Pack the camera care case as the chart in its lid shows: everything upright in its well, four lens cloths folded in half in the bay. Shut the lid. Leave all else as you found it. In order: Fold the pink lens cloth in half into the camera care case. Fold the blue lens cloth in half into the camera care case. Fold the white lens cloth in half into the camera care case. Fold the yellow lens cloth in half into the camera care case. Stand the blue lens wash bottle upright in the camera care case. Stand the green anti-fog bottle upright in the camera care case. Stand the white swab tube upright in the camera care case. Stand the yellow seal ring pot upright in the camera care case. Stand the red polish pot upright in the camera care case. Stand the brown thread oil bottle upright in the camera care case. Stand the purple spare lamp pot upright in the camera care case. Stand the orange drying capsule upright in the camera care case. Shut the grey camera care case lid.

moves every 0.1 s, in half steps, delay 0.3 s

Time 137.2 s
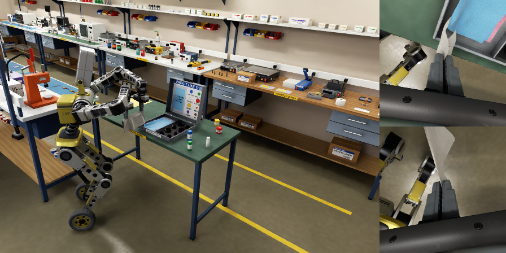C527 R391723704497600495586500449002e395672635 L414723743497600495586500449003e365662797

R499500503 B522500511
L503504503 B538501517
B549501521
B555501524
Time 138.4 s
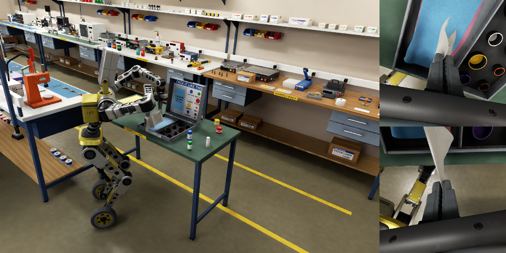C527 R431723721497600495590500456002e439671652 L450723761497600495590500456003e396662810

hold
hold
hold
R500500500 L500500500
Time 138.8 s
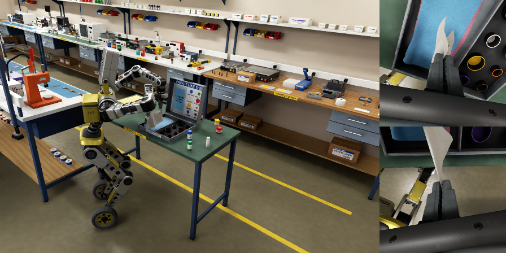C527 R430723721498600495590500457002e440671652 L450723761498600495590500457003e396662811

hold
hold
hold
hold
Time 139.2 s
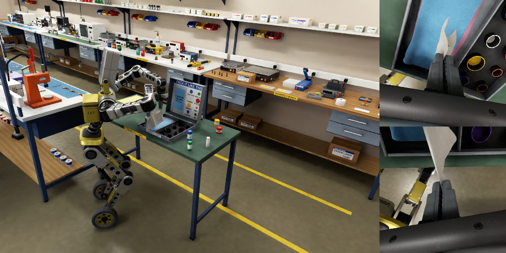C527 R431723721498600495590500457002e440671652 L450723762498600495590500457003e396662811

hold
hold
hold
hold
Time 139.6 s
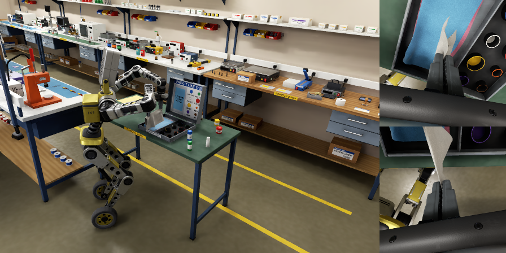C527 R431723721498600495590500457002e440671652 L450723762498600495590500457003e396662811

hold
hold
hold
R508500503500502500500 L512500503500502500500
